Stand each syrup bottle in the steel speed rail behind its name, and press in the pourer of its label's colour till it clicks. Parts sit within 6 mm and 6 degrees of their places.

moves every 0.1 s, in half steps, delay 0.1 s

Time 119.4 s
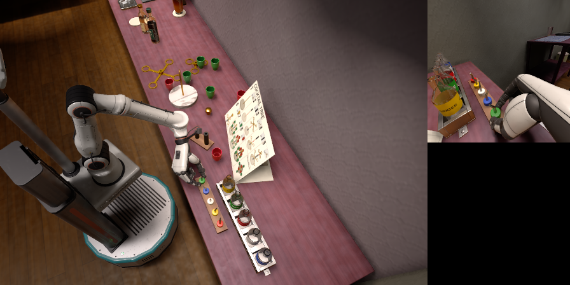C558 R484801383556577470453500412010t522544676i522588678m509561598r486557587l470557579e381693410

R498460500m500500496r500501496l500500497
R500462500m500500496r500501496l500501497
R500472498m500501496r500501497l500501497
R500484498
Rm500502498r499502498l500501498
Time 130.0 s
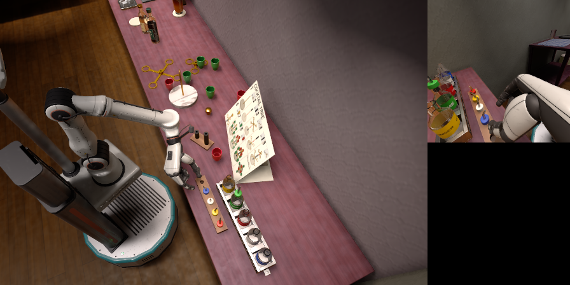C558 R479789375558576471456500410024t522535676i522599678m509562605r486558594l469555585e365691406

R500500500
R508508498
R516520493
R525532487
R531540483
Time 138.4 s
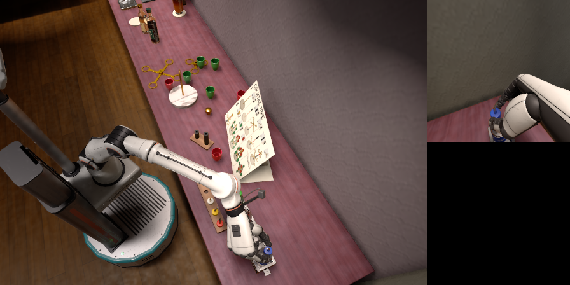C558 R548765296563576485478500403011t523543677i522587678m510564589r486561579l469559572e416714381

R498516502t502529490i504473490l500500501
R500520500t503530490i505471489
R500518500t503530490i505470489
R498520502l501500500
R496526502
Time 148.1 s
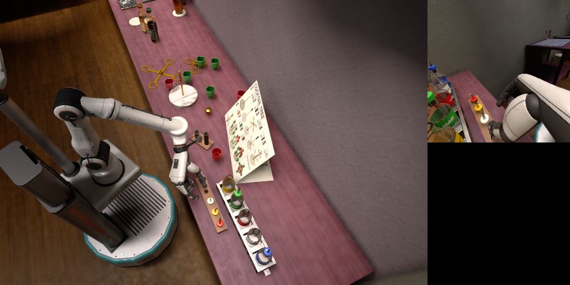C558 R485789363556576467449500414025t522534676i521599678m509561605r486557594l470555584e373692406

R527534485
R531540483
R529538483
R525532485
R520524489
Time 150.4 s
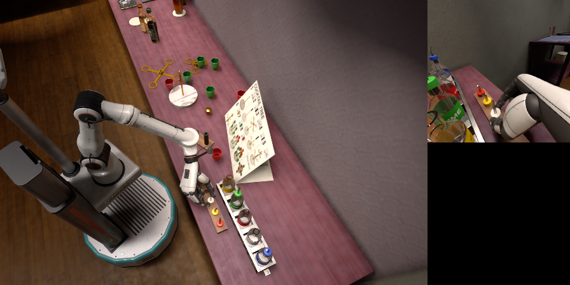C558 R495801358555577467449500414010t521543676i522587677m509562598r486557588l470557579e389695406

R498460502m500500496r500501496l500500497
R498468500m500500496r499501496l500501497
R500478500m500500496r499501496l500501497
R500490500
Rm500502498r500502498l500501498
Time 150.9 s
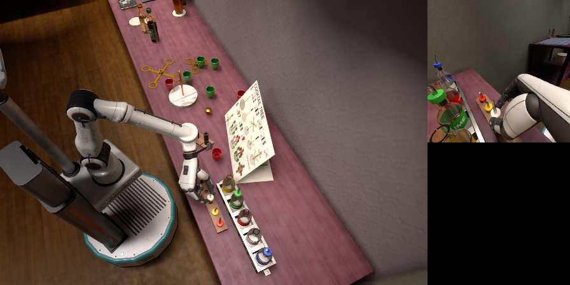C558 R495792358555577467449500414010t521543676i522587678m510562592r486558582l469558574e384694406

hold
hold
R500482498500498500500m500501499r499502499
R502460496
R509438484500494500500
R519426469500490500500
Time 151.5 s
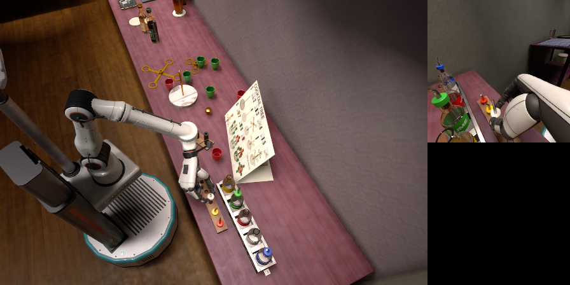C558 R495788357556577468450500414011t521543676i522588678m510564589r485561579l469560572e382693406

R530422455500486500500
R538424444500484500500
R543428436500484500500
R547432432498482498500
R549440430498482498500
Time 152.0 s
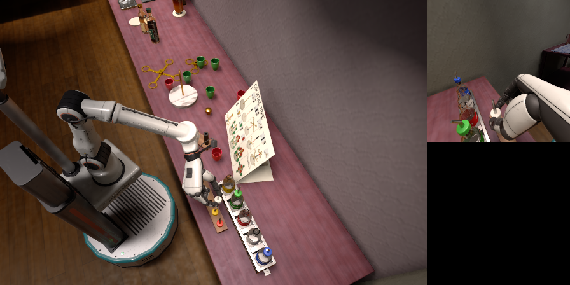C558 R505768345559577476461500408011t521543676i522588678m510565589r485561579l469560572e377692403

R553446428498482498500
R559456426498482498500
R561466425498482498500
R557488432498486498500
R550510444498490496500
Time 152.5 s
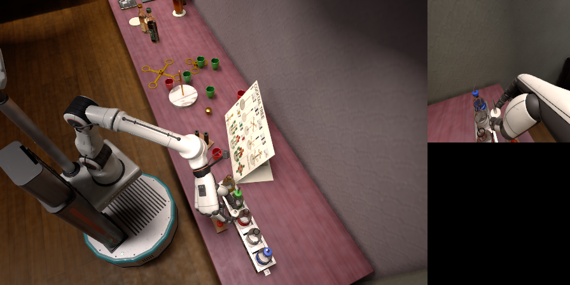C558 R521755325562578486478500402011t521543676i522588678m510565589r485561579l469560572e386695398

R533526465498494496500
R513532485
R502520498500500498500
hold
hold
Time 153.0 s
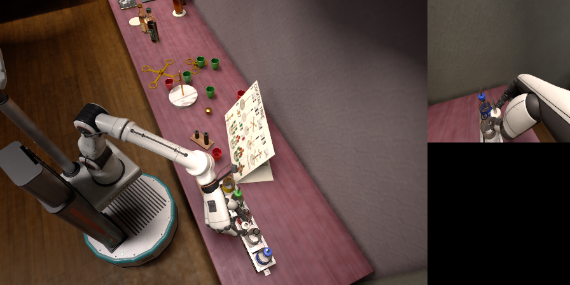C558 R528760317563577490484500401011t521543676i522587678m510565589r485561579l469560572e393698393

hold
hold
R498500502
hold
hold
R496498504
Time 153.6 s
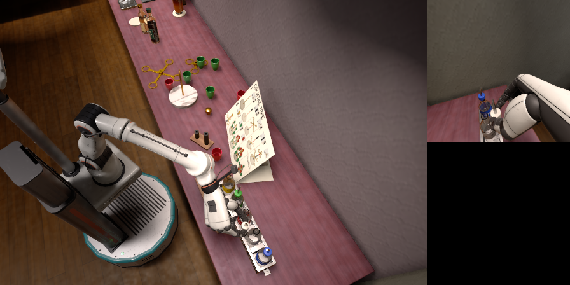C558 R528761317563577490484500401011t521543676i522588678m510565589r485561579l469560572e393698393

hold
R498498502
hold
R508498498
R522498495
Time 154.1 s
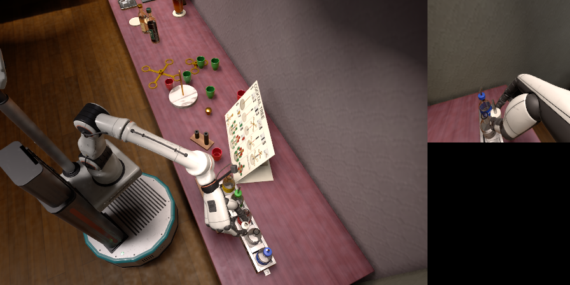C558 R529761317563577490484500401011t521543676i522587678m510565589r485561579l469560572e393698393

R536500493
R546498490
R540502492
R526510495
R512514498
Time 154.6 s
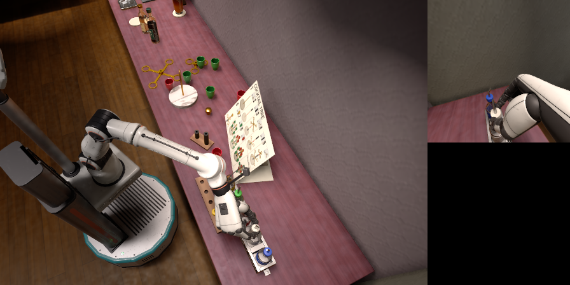C558 R539762315563577490483500401011t521543676i522587678m510565589r485561579l469560572e402702390

R504514500
R498510502
hold
hold
hold
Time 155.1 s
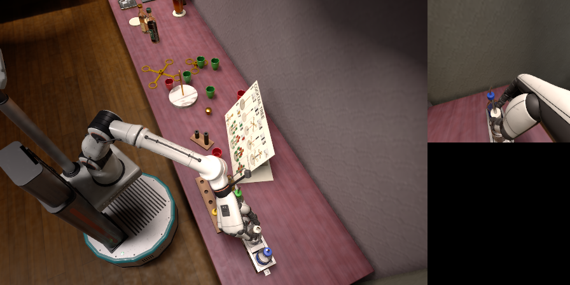C558 R540765315563577490484500401011t521543676i522588678m510565589r485561579l469560572e404703390

hold
hold
R498498500
R498496500
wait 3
R500508500t502522493i503479493m499499501r500500501l500500501
R500518500t503528491i504473491
R498524500t503529490
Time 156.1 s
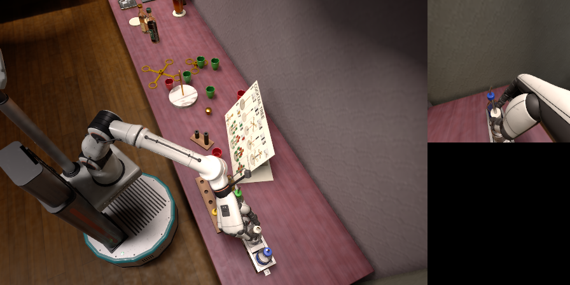C558 R540765314563577490484500401011t521544676i522587678m509564589r485561579l469560572e404703390

R498522500i505473490r500500499l501500500
R498522500m500501500
R498530500
R498538502
R500544502t500527491i503472489
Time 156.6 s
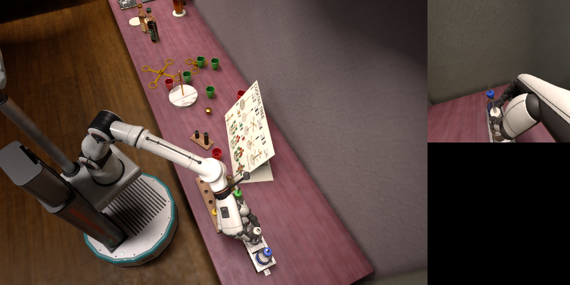C558 R540768314564576489484500401010t524544676i523587678m509564589r486561580l469560572e405703389

R500544502
R500540500
R500532500
R500518502
R500504502
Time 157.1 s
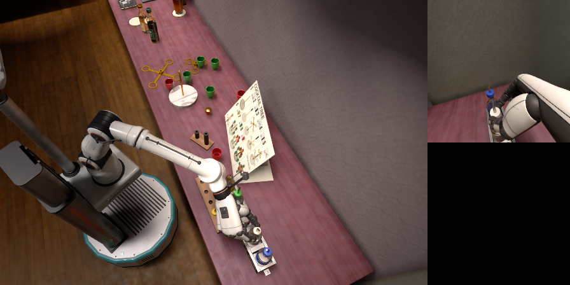C558 R540769314565575489484499401010t525544676i522586677m509564589r486561580l469560572e404703389

R500490502
R500478502
R498472502
R496476502t503528491
hold
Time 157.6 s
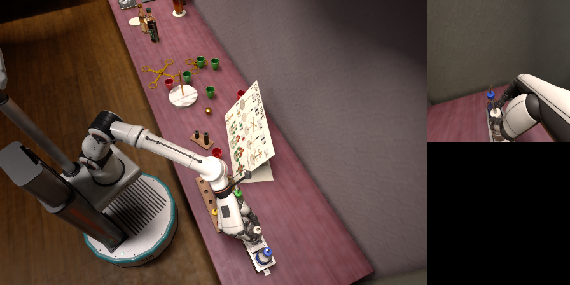C558 R540766314563577490484500401011t522544676i522587677m509564589r486561580l469560572e404704390

hold
hold
hold
R498504500t504528491
R498510500
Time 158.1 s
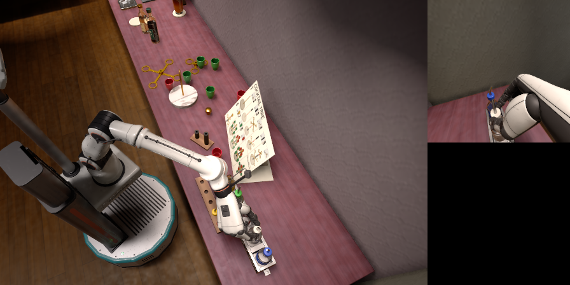C558 R540765314563577490484500401011t522543676i522587677m509564589r486561580l469560572e404703390

R498514500
R498512502t503522493i504479493
R498506502t501507498i501493498
Rt500499500i500501500
Rt500499500
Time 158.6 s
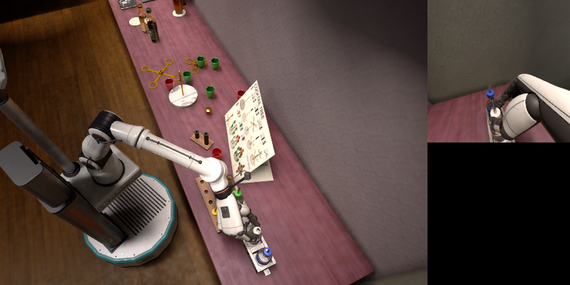C558 R540768314563577490484500401012t523543676i522588678m509564589r486561580l469560572e405704389

Rt500498500i500501500
Rt500498500i500501500
Rt500497500i500503500
Rt500498500
Ri500503500m500500503r500498503l500499502
Rt499500500i499502500m500498509r500499505l501497507
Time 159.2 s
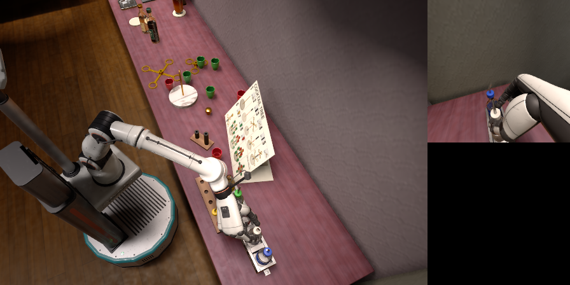C558 R540768314563577490484500401018t523539676i522592678m509564589r486561580l469560572e405704389

R496496502t499498500i499504500m500499506r500496507l501498504
R486484503t499497500i499504500m500499509r500498508l501498506
R470470505m500499507r500499507l501499506
R450454512500502500500i500501500m500499507r500501505l501499506
R437448523500504500500t500498500i500501500m500500503r500500503l501500503
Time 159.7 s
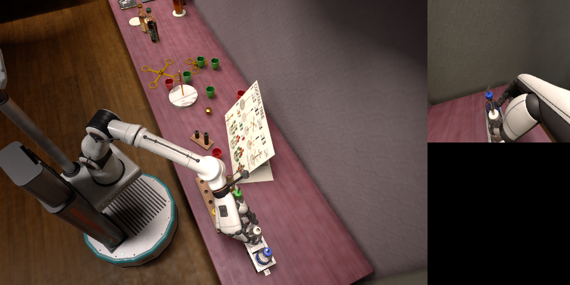C558 R537765315563577490483500401022t522536676i521598678m509562601r486557590l469556581e402702390

R426466541500508500500m500501502
R420494557500514500500
R421520567500516502500
R421536571500518502500
R423546573502518502500
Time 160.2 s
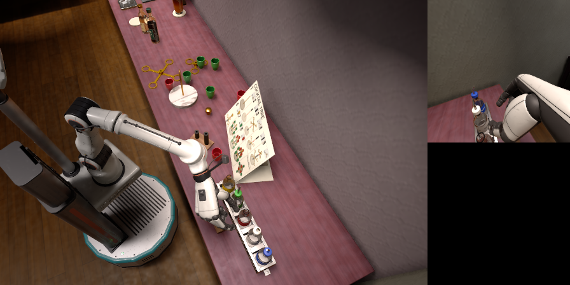C558 R517759326563576483474500403025t522534676i521599678m509562605r486557593l470556584e384694399

R427552571502518502500
R431558567500518502500
R434564563500516502500
R440572556502512502500
R448576548502510502500
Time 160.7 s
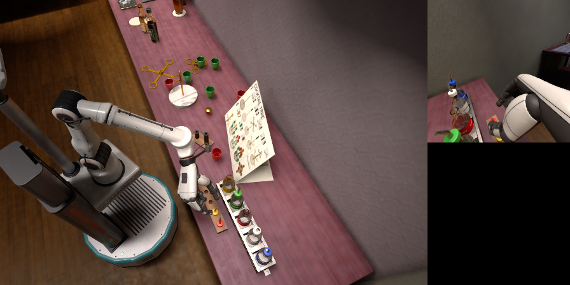C558 R497773343559576473459500409025t522534676i521599678m509562605r486557593l470556584e373692404

R467566531502506502500
R487550515
R496526504
hold
R498500502502502502500
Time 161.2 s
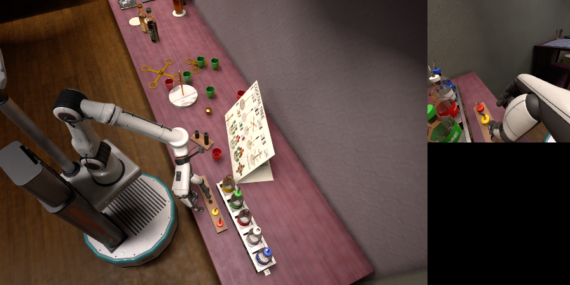C558 R490788350558576470454500411025t521534676i521599678m509562605r486557593l470556584e374692405

hold
R500500500
hold
hold
R500498500
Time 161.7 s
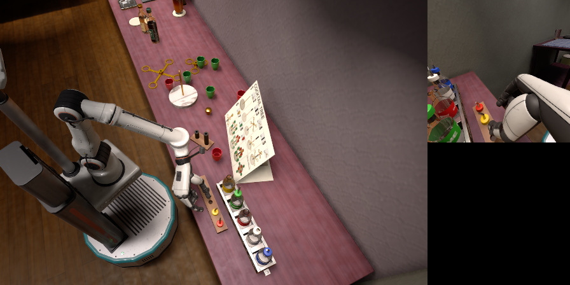C558 R489788350557577471454500411025t521534676i521599678m509562605r486557593l470556584e374692405

hold
R500500500
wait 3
R508510496
R516522491
R525534487
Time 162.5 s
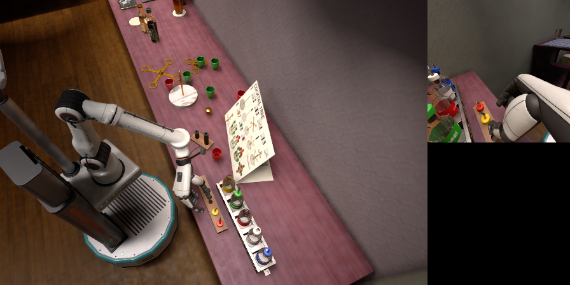C558 R491790349557577471454500411025t521534676i521599678m509562605r486557593l470556584e376692404

R531540485
R531540485
R525534487
R520526491
R514520493
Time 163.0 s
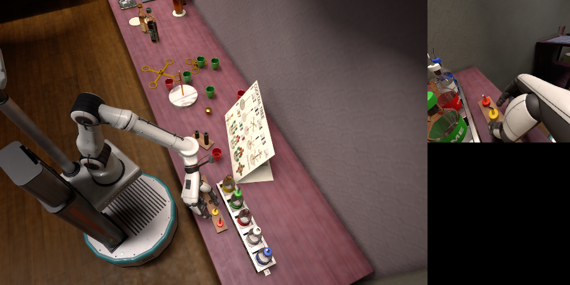C558 R499800346557577471454500411025t521534676i521599678m509562605r486557593l470556584e388695403

hold
R500500500
R498498500
hold
Rt500502501i500497500
Rt500507501i500491500
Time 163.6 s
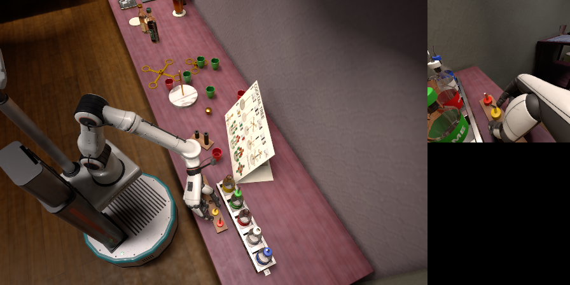C558 R500802345557577471454500411025t521534676i521599678m509562605r486557593l470556584e391696402

Rt500512500i501487500
Rt500509500i501491500
Rt500505499i500495499
Rt501509497i501491497m500500496r500501496l500500497
Rt501514495i502486495r500500496l501500496
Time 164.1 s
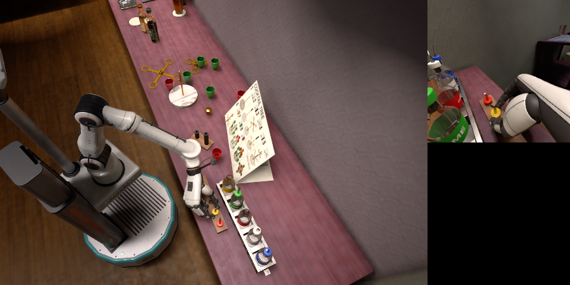C558 R500802345557577471454500411011t522543677i522589679m509562605r486557593l470556584e391696402

Rt501514496m500500495r500500496l501501496
R498496502t501515496i502486496m500500495r500500496l501501496
R498488502r500501496
R498476500m500500496r500501496l500501497
R500464500m500500496r500501496l500501497
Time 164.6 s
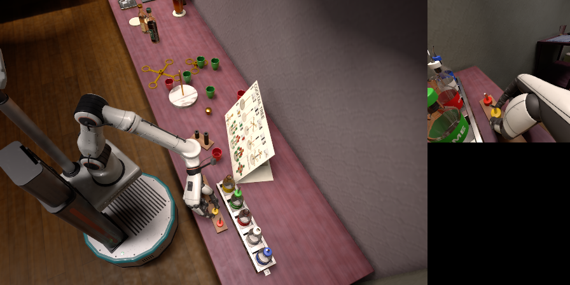C558 R500801345557577471454500411010t522544676i522588678m509563598r486558586l470557578e391696403

R498460500
R498464500m500500496r499501496l500501497
R500470500
R500482502m500501496r499502498l500501498
hold
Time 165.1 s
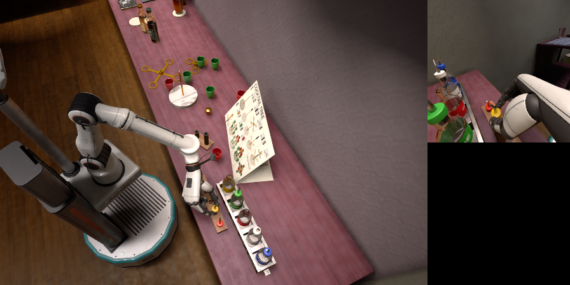C558 R500792345557577471454501411010t522544676i522588678m510563592r486559581l469559573e386694403

R498500500r500502499
hold
R498496500
R498482502498498500500
R500466504498496500500
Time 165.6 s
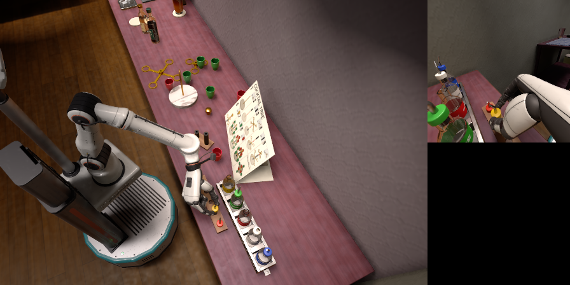C558 R500792345557577471454500411011t522544676i522588678m510564589r486561580l469559573e386694403

R500444512500490500500
R501428524500486500500
R502418538500482500500
R506420548500480500500
R508422554500476500500
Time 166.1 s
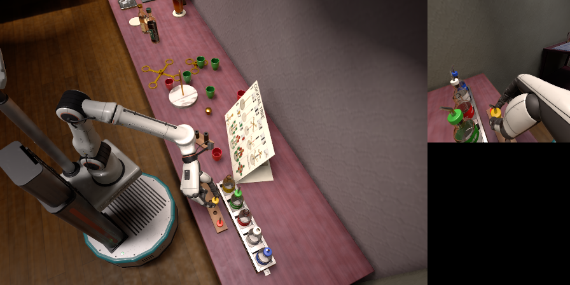C558 R501776350560577476463500407011t522544676i522588678m510564589r486561580l469559573e375692404

R508426558500474500500
R506432562502474500500
R508442562502472500500
R506468548500476498500
R505494534500480498500
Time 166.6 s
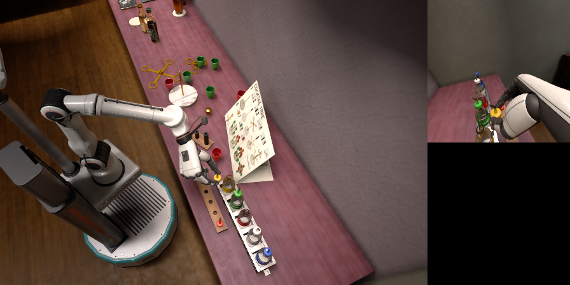C558 R503757367563577491486500401011t522544676i522588678m510564589r486561580l469559573e362691405

R503518518502486500500
R500526504502492500500
R500518500
R498506500
hold
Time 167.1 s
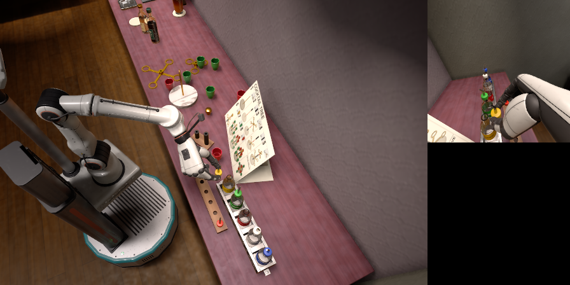C558 R504760372564577498497500400011t522544676i522588678m510564589r486561580l469559573e359691405

hold
R516500499
R532500499
R544502498
R548502496
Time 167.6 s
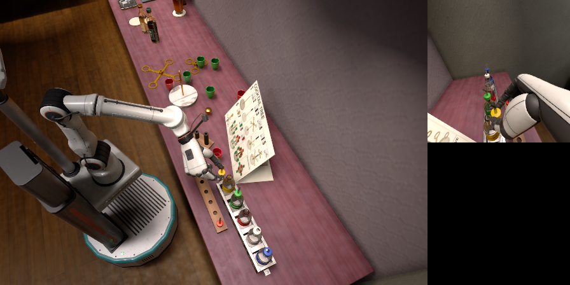C558 R509760372564577498497500400011t522544676i522588678m510564589r486561580l469559573e362691405

R536508499
R520514499
R506516500
R500514500
hold
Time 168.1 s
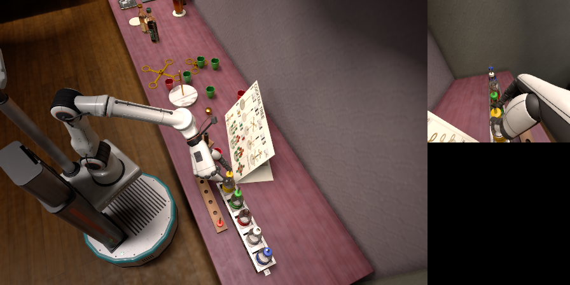C558 R516764371564577498497501400011t522544676i522588678m510564589r486561580l469559573e371692405

R498502502
hold
hold
R498508500t502518495i503483494
R500518500t502527491i504474490m499500501
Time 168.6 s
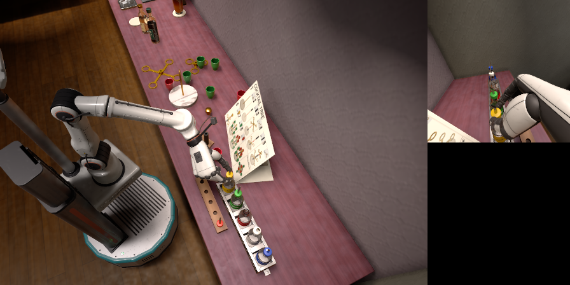C558 R516765371564577498497500400011t522544676i522588678m510564589r486561580l469559573e371692405

R500524500t503529491i505472490m499500500
R498522500t503530490
R498522500
R500532500
R500538500
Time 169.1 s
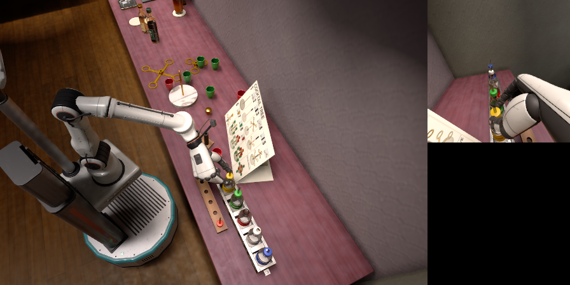C558 R516768371565576498497500400010t524545676i524588678m509564589r486561580l469559573e372692405

R500544500
R502544500
R502540500
R502530500
R502518500
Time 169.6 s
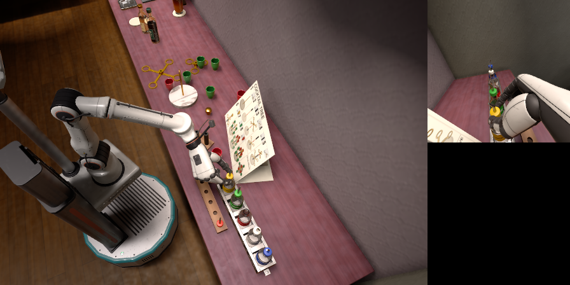C558 R515769371566575498497500400010t526545676i524588678m509564589r486561580l469559573e372692405

R502504500
R502490500
R500480500
R500472500
R498478500
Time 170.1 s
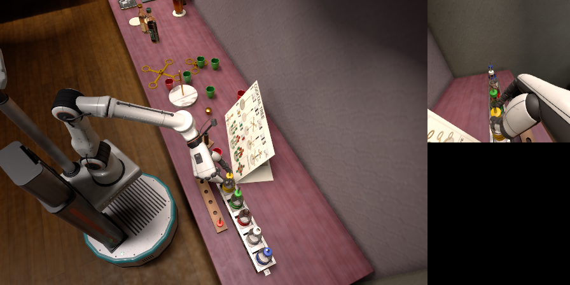C558 R516766371564577498497500400009t522545676i523588678m509564589r486561580l469559573e372692405

hold
Rt504528490i504471489
hold
hold
hold
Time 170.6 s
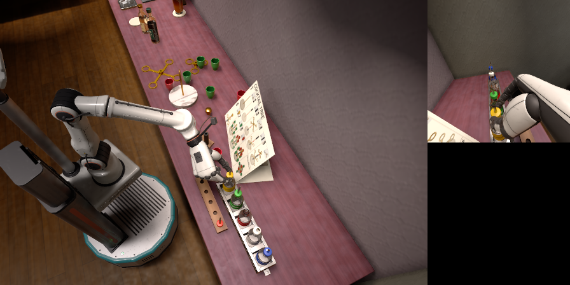C558 R516764371564577498497500400009t522545676i524588678m509564589r486561580l469559573e371692405

hold
R498504500
R498510500
R500514500t505528491i503471489
R500512502t504521493i502478492
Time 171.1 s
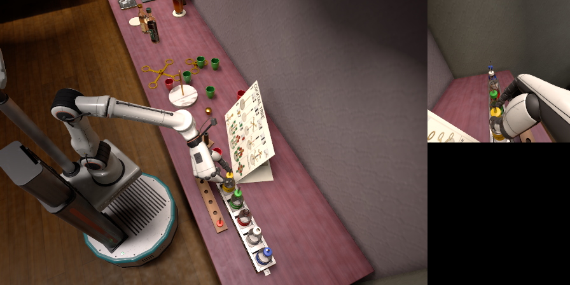C558 R516766371564577498497500400009t522545676i524588678m509564589r486561580l469559573e372692405

R498508502t501507498i501492498
Rt499500500i501500500
R498498500t499499500i500501500
Rt500499500i500502500
Rt500498500i500502500
Rt500497500i500503500
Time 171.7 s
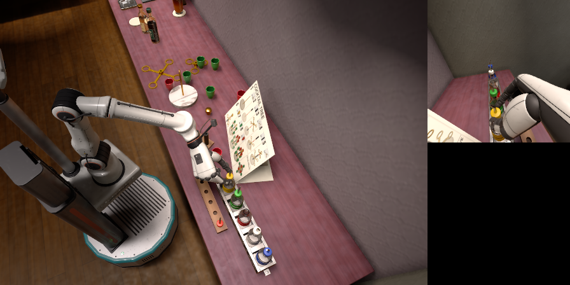C558 R516768371564577498497500400014t522542676i524591678m509564589r486561580l469559573e372692405

hold
Rt500498500i499502500m500499507r500498505l500500503
Rm500498510l500499505
R498496500t500497500i499502500m500498511r500496506l500498504
R488486500t500496500i499503499m500500507r500498507l501497507
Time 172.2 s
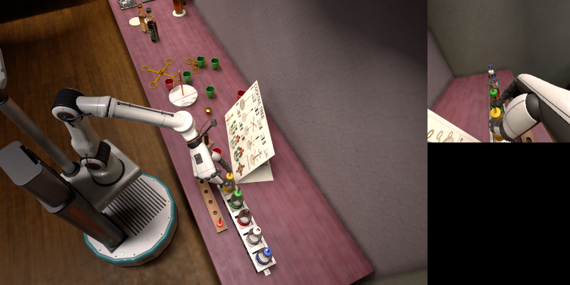C558 R516768371564577498497500400017t522539676i523595679m509562597r486559584l469558576e372692405

R476470501500496500500m500500503r500499506
R464446497500488500500i499501500m500500503r500501505l501499505
R458426492500482498500t499498500i499502500m500500503r500500503
R459414478500474498500r500500502l501500502
R467414463500468498500t500499500
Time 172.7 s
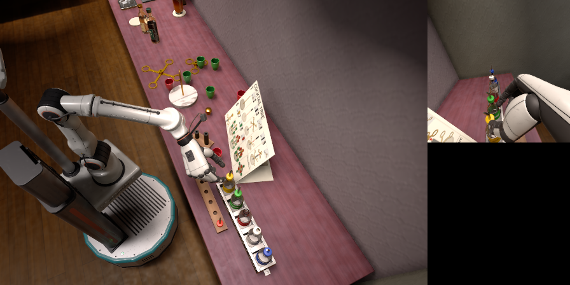C558 R508754370565576505507500400024t521535676i522599678m509561604r486557593l469556584e360691405

R474416443500472498500r500500501
R477424429500478498500
R481444415500484496500
R482464405500488496500
R484488401500490496500
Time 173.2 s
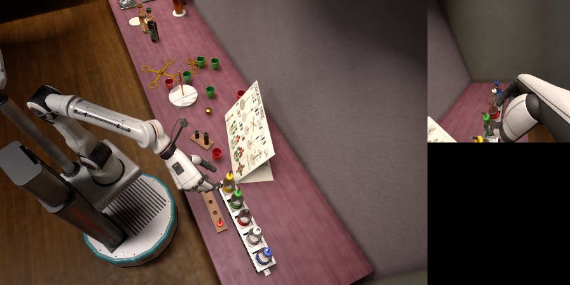C558 R502736352564574520529501404024t521535676i522599678m509561605r486557594l470556585e351692409

R486508398500490496500
R488532404500490496500
R490552412500490496500
R491572430500492496500
R490588446500492496500
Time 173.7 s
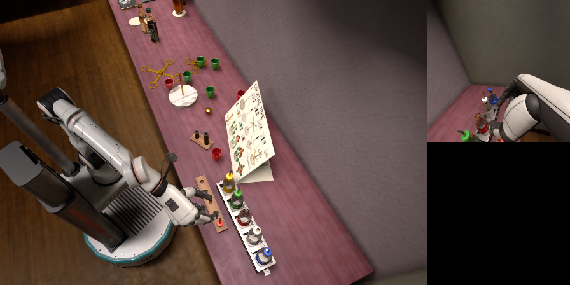C558 R499742326564572527539500408024t521535676i522599678m509561605r486557594l470556585e361691406

R491600470502490494500
R494608488502490496500
R494610504502490496500
R495606514502490496500
R495600518502490496500
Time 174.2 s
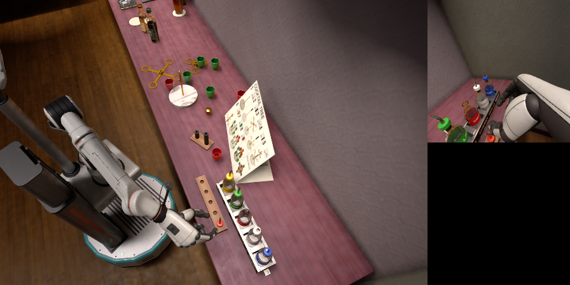C558 R496769321563569535548500412024t521535676i522599678m509561605r486557594l470556585e369692398

R495592518502490496500
R496570512502494496500
R498546506
R498522502
hold
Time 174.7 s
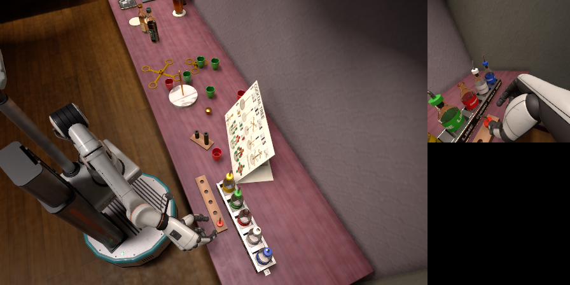C558 R495789324563567540553500415024t521535676i521599678m509561605r486557594l470556585e376693390

hold
R500498504
R502500504
R506510508
R514520511
R523532517
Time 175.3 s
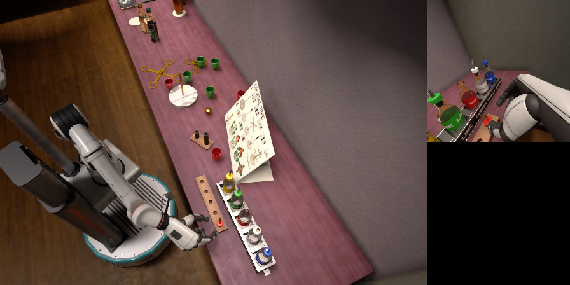C558 R496790324563567540553500415024t521535676i521599678m509561605r486557594l470556585e376694389

R529540521
R529540523
R523534519
R517524513
R512518510
